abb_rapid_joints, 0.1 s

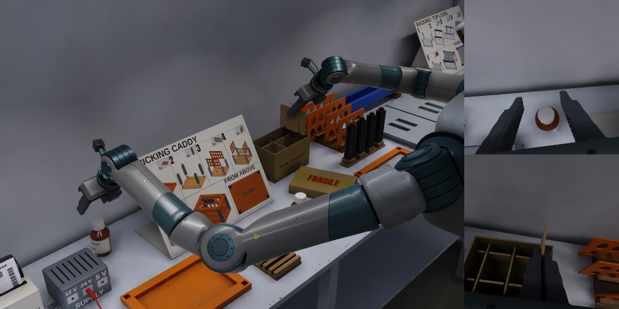R joints 69 41 -64 106 -138 86 60, 757 -240 197, 64 -4 -77, -6 -100 0, 3. L joints 56 40 -24 64 -133 71 -2, 859 529 169, 65 -2 -76, -2 -100 0, 62. Torso joints 760. Base. Camera -241 1135 985, 60 -63 -49, -74 -67 -3
T_ROB_R: MoveAbsJ [69.2,40.9,-64.3,106.1,-137.5,85.6,60.3], vmax, fine, tool0;
T_ROB_R: g_MoveTo 3.0;
T_ROB_L: MoveAbsJ [56.2,40.4,-23.6,64.4,-133.1,71.0,-1.7], vmax, fine, tool0;
T_ROB_L: g_MoveTo 61.8;
Set_torso [759.6];
Set_base [0.0,0.0,0.0];

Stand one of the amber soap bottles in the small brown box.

T_ROB_R: MoveAbsJ [67.7,41.0,-64.8,105.8,-138.7,84.0,60.2], vmax, fine, tool0;
T_ROB_R: g_MoveTo 0.0;
T_ROB_L: MoveAbsJ [54.6,40.0,-23.7,63.9,-133.3,69.0,-1.8], vmax, fine, tool0;
